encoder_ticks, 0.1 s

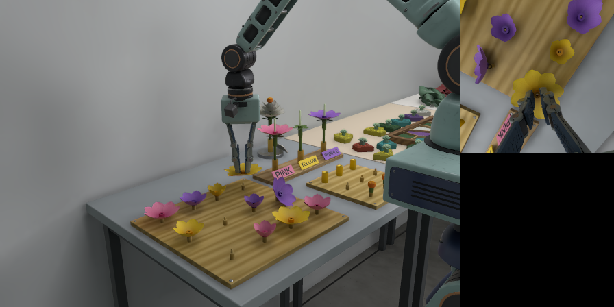R joints 0 45 10 95 -12 40 -119, 554 70 72, 0 -1 -100, 70 72 0, 13. Torso joints 385. Base. Camera -254 817 475, 71 -62 -32, -67 -75 -4
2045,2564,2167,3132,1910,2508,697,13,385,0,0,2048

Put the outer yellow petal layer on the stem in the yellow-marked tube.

2060,2519,2174,3128,1930,2560,711,10,385,0,0,2048
